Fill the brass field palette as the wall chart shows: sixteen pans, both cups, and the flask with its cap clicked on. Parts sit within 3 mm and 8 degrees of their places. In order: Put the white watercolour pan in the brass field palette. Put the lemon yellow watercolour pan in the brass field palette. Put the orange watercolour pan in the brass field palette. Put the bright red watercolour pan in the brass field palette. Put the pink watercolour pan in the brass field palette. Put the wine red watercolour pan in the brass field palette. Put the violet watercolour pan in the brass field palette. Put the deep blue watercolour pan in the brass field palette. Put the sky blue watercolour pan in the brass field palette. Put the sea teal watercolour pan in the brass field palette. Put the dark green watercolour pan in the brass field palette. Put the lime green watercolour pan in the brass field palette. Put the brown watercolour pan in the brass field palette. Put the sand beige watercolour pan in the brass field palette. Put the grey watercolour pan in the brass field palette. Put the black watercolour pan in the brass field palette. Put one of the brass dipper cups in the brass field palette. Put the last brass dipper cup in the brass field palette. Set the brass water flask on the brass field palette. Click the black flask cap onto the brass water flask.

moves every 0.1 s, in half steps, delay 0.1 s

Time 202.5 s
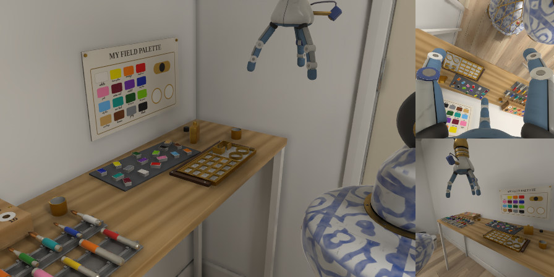C522 R546542458500600499445499417142t500418647i571541647m429541647e588464391

hold
B503498500
B510493501
B519486503
B528480504
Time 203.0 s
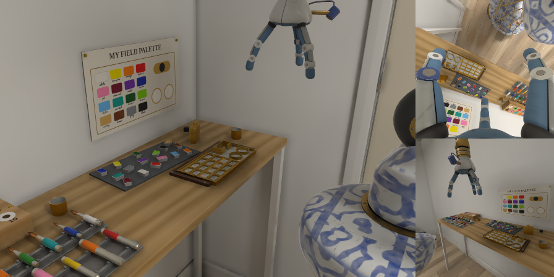C522 R544542460500600500445499416142t500418647i571541647m429541647e588464393

B535475505
B539471506
B542469507
B542469506
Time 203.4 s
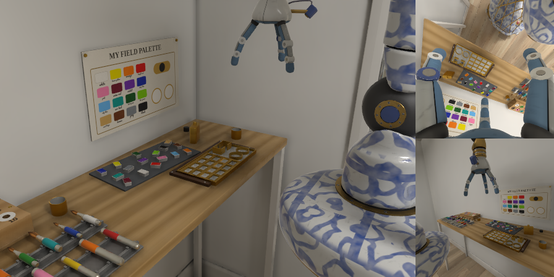C522 R536542478500600499446499416142t500418647i571541647m429541647e581464409

B540471506
B536474505
B530479504
B522485503
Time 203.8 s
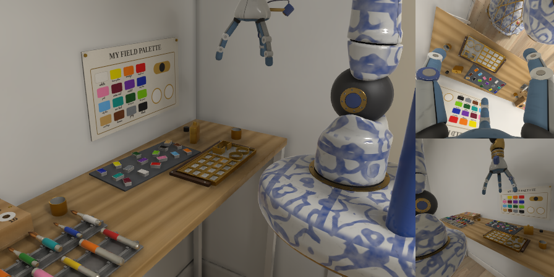C522 R527542496500600499448499415142t500418647i571541647m429541647e573464429

B512491502
hold
hold
hold
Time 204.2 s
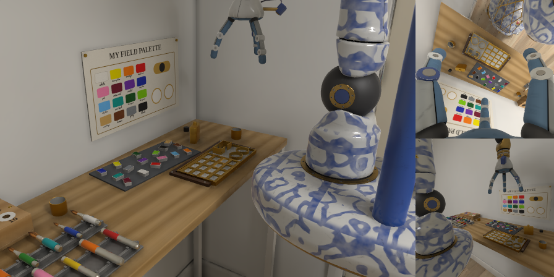C522 R525542501500600499448499414142t500418647i571541647m429541647e570464436

hold
hold
hold
hold
hold
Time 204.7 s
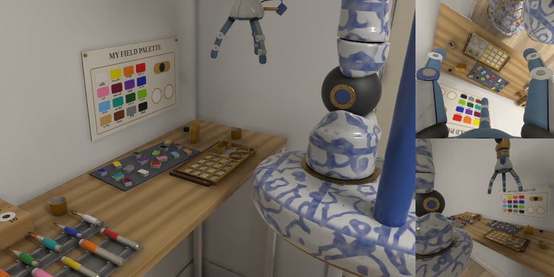C522 R525542501500600499448499414142t500418647i571541647m429541647e570464436

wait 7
R496500499t500502500i498499500m502499500
R490500496500502500500t500508500i493496500m507496500
R483502493500504500500t500512500i490494500m510494500
R477506490500506500500t500511500i491495500m509495500
R471510489500506500500t500508500i491495500m509495500
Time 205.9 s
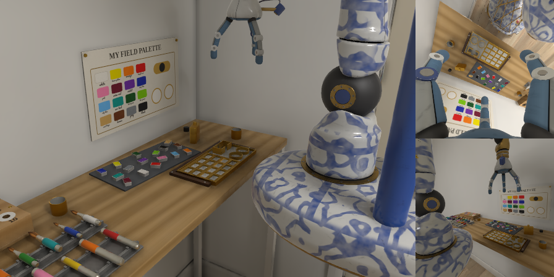C522 R523542500500600499447499415132t500426647i564537647m436537647e570464436

R468512487500508500500t500506500i491495500m509495500
R462516484500510500500t500505500i491495500m509495500
R456520483500510502500t500505500i491495500m509495500
R450524482500510502500t500507500i491495500m509495500
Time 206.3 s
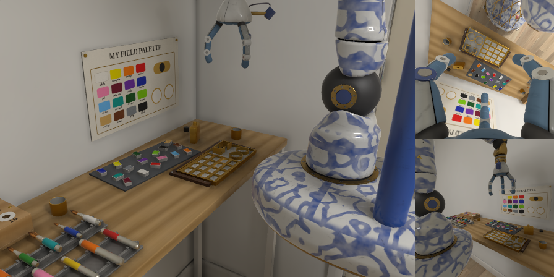C522 R516545497500600499442500419109t500435647i553531647m447531647e567464437

R447526479500512500500t500507500i491494500m509494500
R445530477500512500500t500508500i490494500m510494500
R447532479500514502500t500508499i490494496m510494496
R449532480500512502500t500508500i490494492m510494492
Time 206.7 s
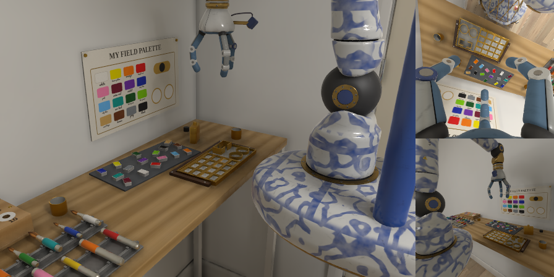C522 R505551493501600499435500424087t500443647i543525647m457525647e561465440

R449532480500512502500t500508499i490494488m510494488
R449534478502512502500t500510497i490494489m510494489
R449536478502512500500t500512492i490495493m510495493
R451536480500512500500t500512490i490495497m510495497
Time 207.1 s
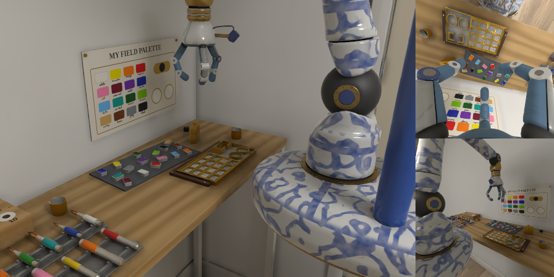C522 R493558488500600500428500431060t500454646i529517636m471517636e553466442

R450538482500512502500t500512489i494497499m506497499
R453540480500510502500t500510493i495497500m505497500
R453540480500510500500t500508497i497498500m503498500
R454542483500512500500t500506499
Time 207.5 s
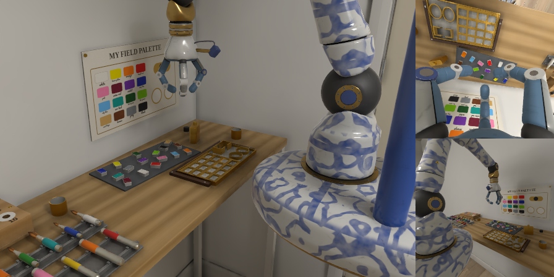C522 R483566484500600500422500437036t500470634i521512633m479512633e544469444

R454544483500512502500t500505500
R458544481500510502500t500505500
R458544483500508502500
R460548483500508502500
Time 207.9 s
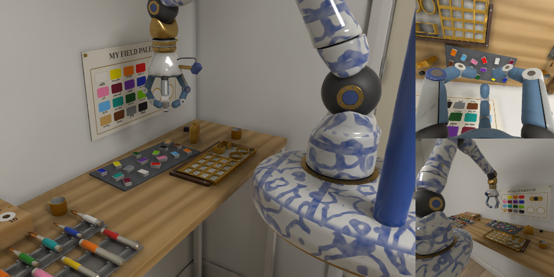C522 R473576480500600500417500444028t500477633i519511633m481511633e534474446

R462550484500510502500
R464552486502508500500
R468554487502508500500
R470556487500508502500
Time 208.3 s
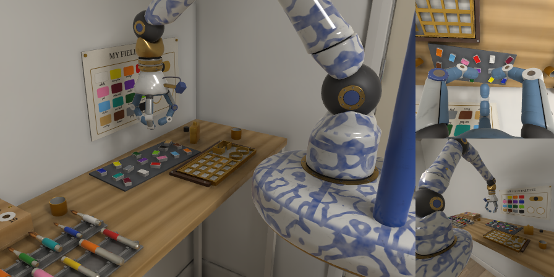C522 R464587477501600500414500449027t500479633i519511633m481511633e525480447

R475556490500506502500
R479552493500504502500
R485550494500504500500
R491546494
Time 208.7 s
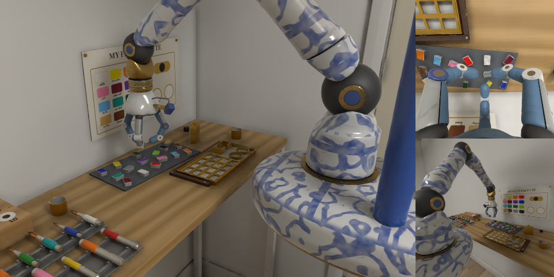C522 R459599475500600500411500454027t500479633i519511633m481511633e517487448

R492540497
R494532499500502502500
R498526500
R500518500
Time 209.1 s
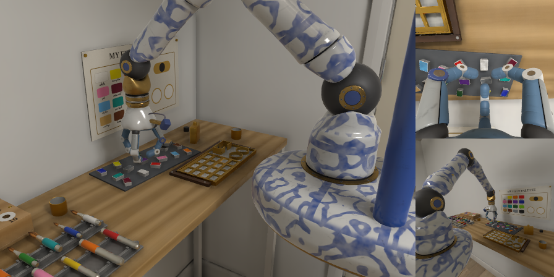C522 R457608474500600500411500455027t500479633i519511633m481511633e512492449

R500514500
hold
hold
hold
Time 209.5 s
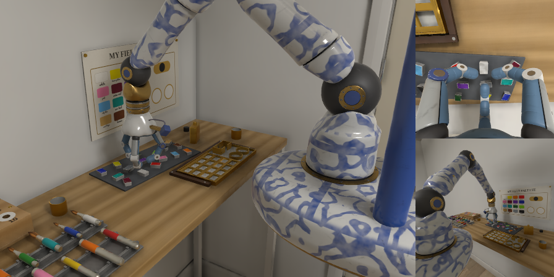C522 R457611474500600500411500455027t500479633i519511633m481511633e511493449

hold
R502520502502498500500
R501536504502498498500
R500534502
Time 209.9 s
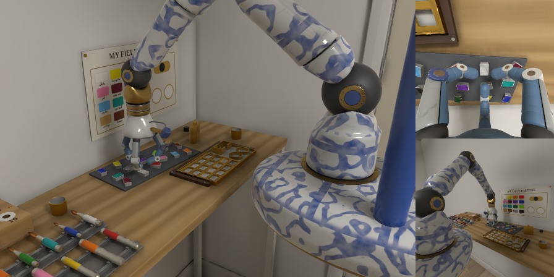C522 R457614474500600501411500455027t500479633i519511633m481511633e510494449

R500520500
R502510500
Rt500502500i497498500m503498500
Rt500504500i495497500m505497500
